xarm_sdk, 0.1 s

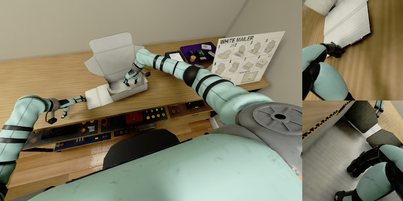R 525 -30 865, 0 0 -100, -4 100 0, 36, tips 13 15 104, 18 63 105, 4 64 105. L 444 328 855, 2 17 -99, -63 77 12, 81, tips 13 31 89, 17 -109 91, 3 -111 91. Base. Head -17 58. Camera 87 -19 1416, 44 -16 -88, -30 -95 2
right.set_servo_cartesian([525.4, -30.0, 864.9, -179.7, 0.2, -177.9])
right.set_gripper_position(376)
right.move_thumb(12.8, 15.1, 104.4)
right.move_index(17.8, 62.8, 105.0)
right.move_middle(3.7, 64.0, 105.0)
left.set_servo_cartesian([443.6, 327.7, 855.1, 172.9, 6.9, -141.7])
left.set_gripper_position(850)
left.move_thumb(12.6, 31.4, 89.3)
left.move_index(16.6, -108.7, 90.9)
left.move_middle(2.9, -110.9, 90.7)
base.move(0.0, 0.0, 0.0)
head.move(-17.3, 58.4)

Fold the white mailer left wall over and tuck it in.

right.set_servo_cartesian([525.4, -31.2, 856.6, -178.7, 0.2, -177.8])
right.set_gripper_position(421)
right.move_thumb(12.7, 15.3, 104.4)
right.move_index(17.5, 69.8, 106.0)
right.move_middle(3.6, 65.0, 107.0)
left.set_servo_cartesian([444.7, 325.5, 864.7, 172.2, 6.7, -142.0])
left.move_thumb(13.2, 31.3, 89.4)
left.move_index(18.1, -110.3, 89.9)
left.move_middle(4.2, -110.5, 91.2)
